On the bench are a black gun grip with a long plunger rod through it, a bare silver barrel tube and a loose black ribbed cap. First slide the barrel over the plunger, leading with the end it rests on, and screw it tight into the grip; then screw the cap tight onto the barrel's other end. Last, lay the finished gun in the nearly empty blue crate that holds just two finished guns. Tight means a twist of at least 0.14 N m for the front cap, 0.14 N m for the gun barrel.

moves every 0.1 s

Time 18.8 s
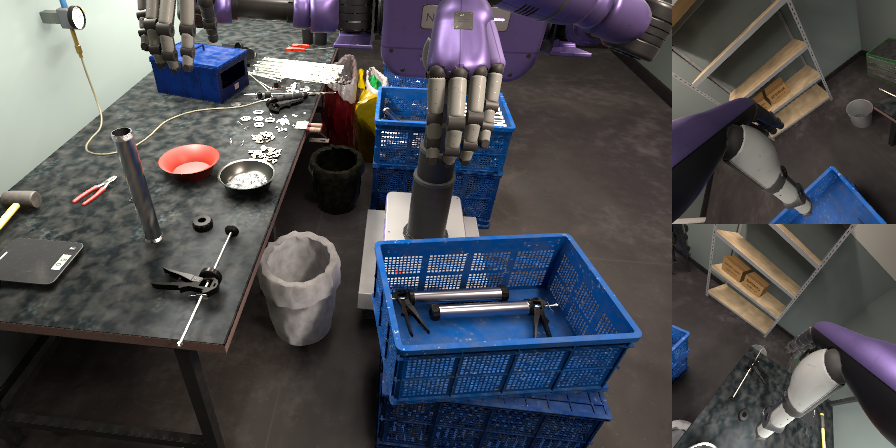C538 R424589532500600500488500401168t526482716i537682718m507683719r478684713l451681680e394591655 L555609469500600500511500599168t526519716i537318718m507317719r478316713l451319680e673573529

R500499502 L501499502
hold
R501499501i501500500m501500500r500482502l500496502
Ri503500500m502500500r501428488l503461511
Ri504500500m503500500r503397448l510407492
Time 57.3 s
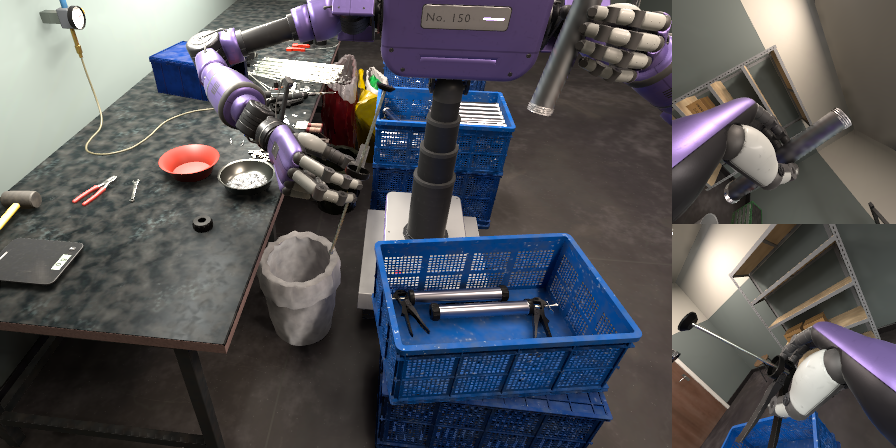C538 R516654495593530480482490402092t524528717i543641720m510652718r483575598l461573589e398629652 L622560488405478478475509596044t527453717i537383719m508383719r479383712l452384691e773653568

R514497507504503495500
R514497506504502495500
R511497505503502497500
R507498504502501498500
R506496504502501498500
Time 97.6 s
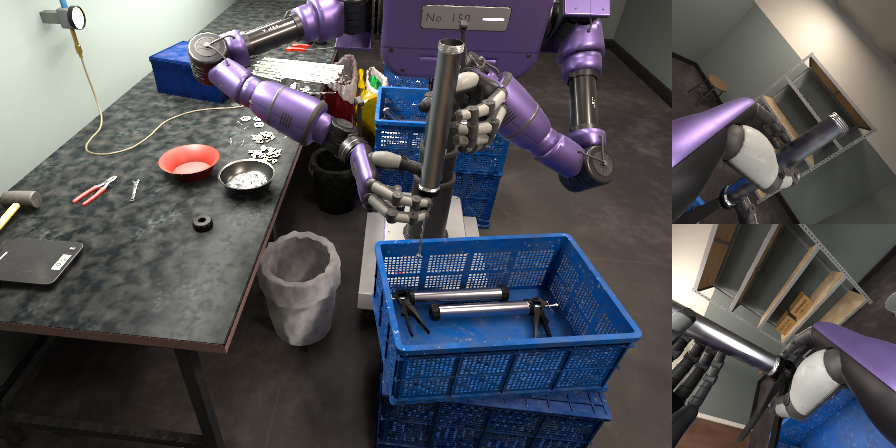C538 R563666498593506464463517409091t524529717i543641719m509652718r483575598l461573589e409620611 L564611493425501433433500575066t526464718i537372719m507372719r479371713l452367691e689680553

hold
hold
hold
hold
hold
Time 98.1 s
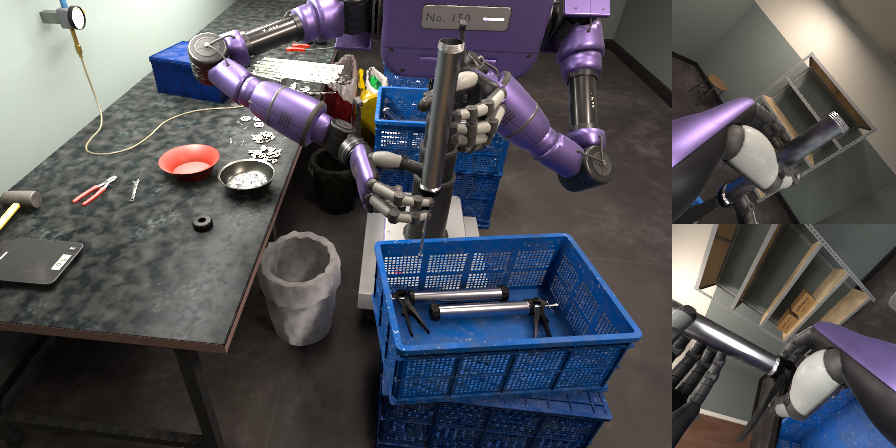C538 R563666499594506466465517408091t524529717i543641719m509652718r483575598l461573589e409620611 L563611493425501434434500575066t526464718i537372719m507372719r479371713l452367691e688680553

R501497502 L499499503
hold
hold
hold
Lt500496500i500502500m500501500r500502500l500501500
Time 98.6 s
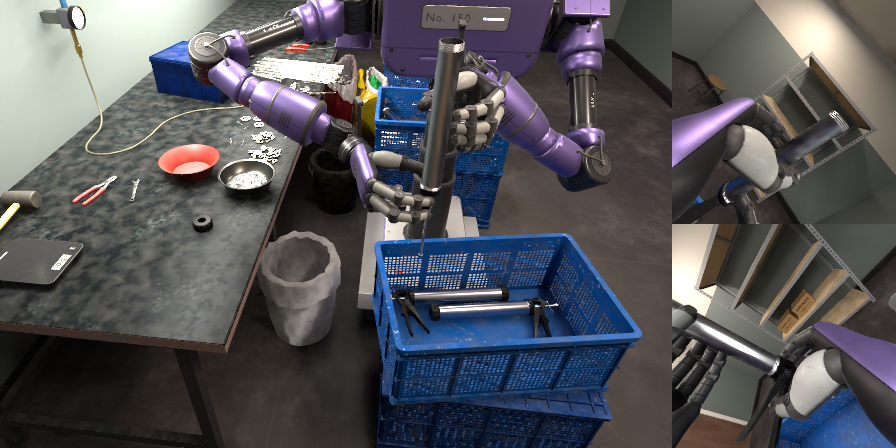C538 R563666499594506466465517408091t524529717i543641719m509652718r483575598l461573589e409620611 L563611494425501434434500575066t526464718i537372719m507372719r479371713l452367691e688680553

R500498502499500500500 Lt500487500i500510500m500510500r500511500l500509500
Lt500486500i500512500m500512500r500513500l500511500
R500498501 Lt500488500i500512500m500512500r500513500l500511500
Lt500500499i500501500m500499500r500501499l500506500
Lt501490497i500502499m500499499r500503499
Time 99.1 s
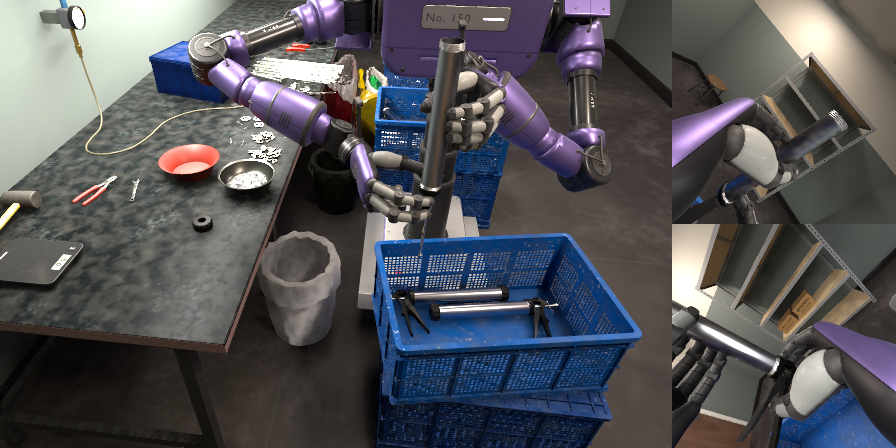C538 R563666499594505466465517408091t523529717i543641719m509652718r483575598l461573589e409621612 L563611494425501434434500575046t526454718i537383720m507382719r478382713l452380691e688680553

Lt502480494i499506497m500501498r500504499
Lt502476494i499511497m500505498r500503499
Lt501479494r500505499
Lt501479495i500512497m501506499l500502500
hold
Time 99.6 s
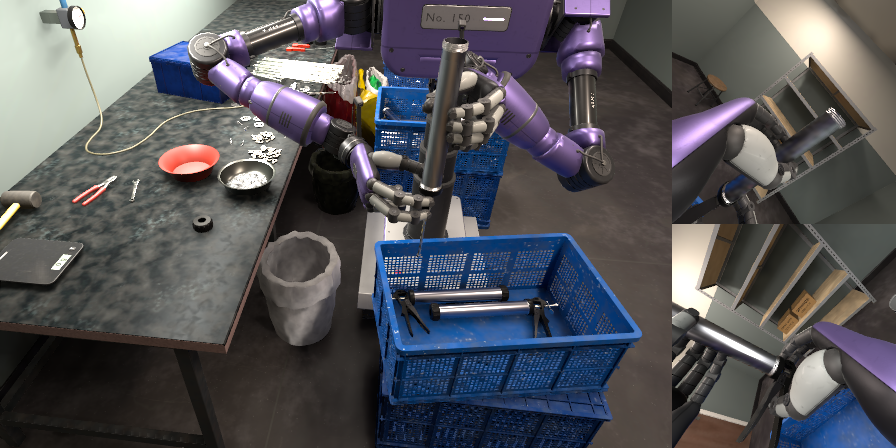C538 R563666499594506466465517408091t523529717i543641719m509652718r483575598l461573589e409620611 L563611494425501434434501575042t527450717i537382719m507382719r478381713l451382691e688680553

hold
hold
hold
hold
L501499501
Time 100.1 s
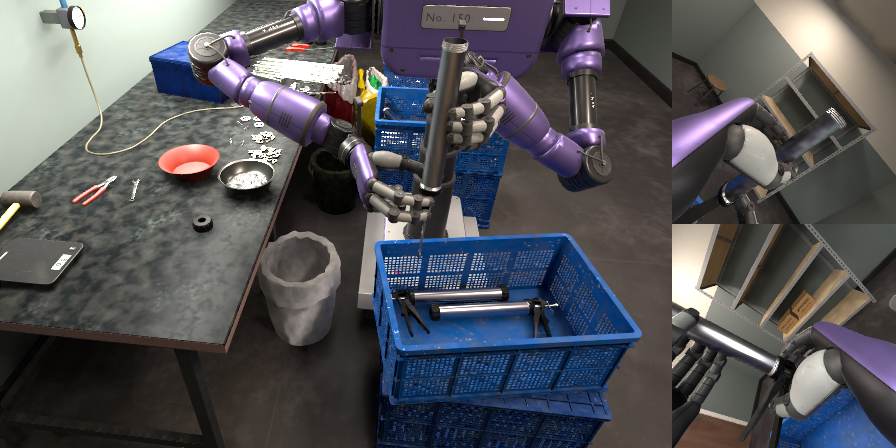C538 R563666499594506466465517408091t523529717i543641719m509652718r483575598l461573589e409620612 L563611494425501434434501575042t527451717i537383719m507382719r478381713l452382692e688680553

hold
hold
R499497500500495499500 L501499500500506501500
R498497499500490499500 L502499499500514500500
R496497498499487500500 L504500497500518500500e559494499
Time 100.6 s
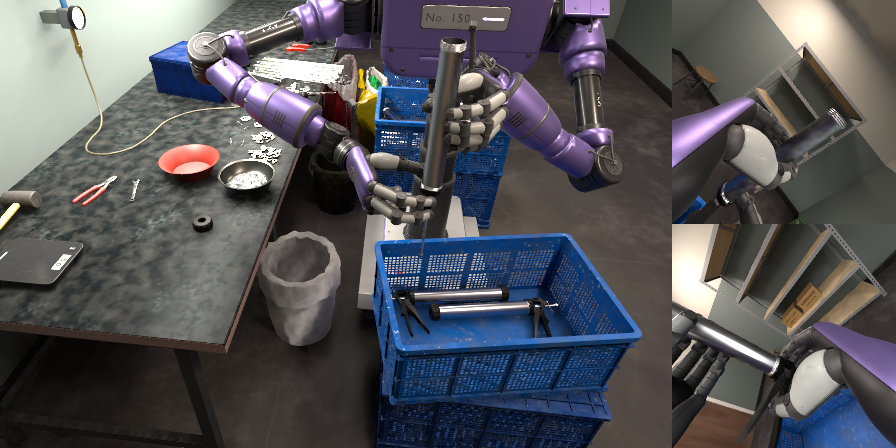C538 R563666499597505476475517405091t524529717i542641719m509652718r483575598l461573589e408621614 L563611493417501444444500583042t527451717i537383719m508382719r478382713l452382691e696680553

R496497498499487500500 L505500497500519501500e564489499
R495497499499491500500 L503500500500515501500e549492502
R496498500499496500500 L503500501500508500500
R498497502499499500500 L502499502500503500500e513502504
R499497501499500500500 L501499502500503500500e507504505
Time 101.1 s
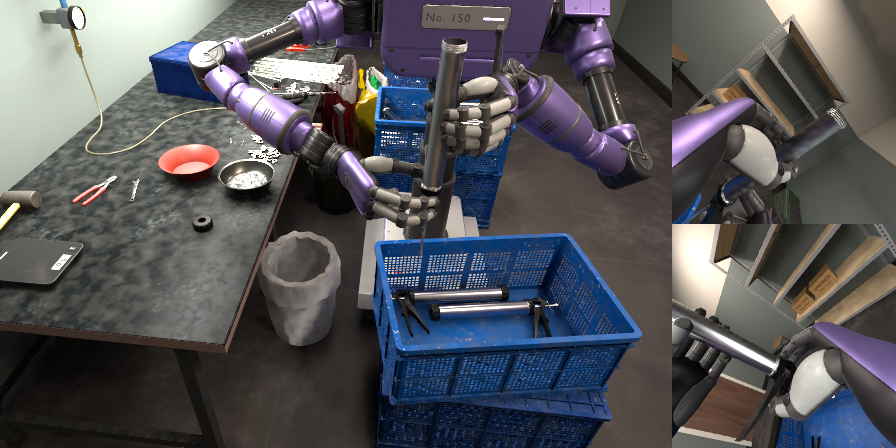C538 R562666499599506491490517402091t524529717i542641719m509652718r483575598l461573589e407629620 L563611493407501462462500593042t527451717i537383719m508382719r478382713l452382691e716676553

R500498500499499500500 L501499501500503500500r501506498e508503505
R505497501499498499500 L501499500500503500500
R507495502499497499500 L501499501499503500500
R505496502499498499500 L501499502500503500500
R499497500499499499500 L501499501500503500500
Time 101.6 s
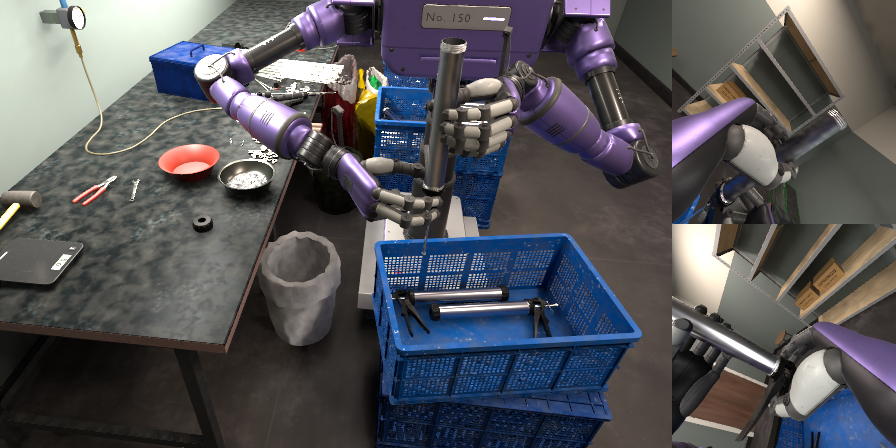C538 R563665499600506496495517402091t524529717i542641719m510652718r483575598l461573589e409641624 L563611493405500468468501595042t527451717i537383719m508383719r478382713l452382691e721676554

R494498500e513540510 L500499501500503500500
R495500500499500500500e512533506 L500500501501503500500
R499499499e514531502 L501498501500503500500
R502499500500499499500e515529499 L501499501500504500500
R501497501500498499500 L502498501500504500500
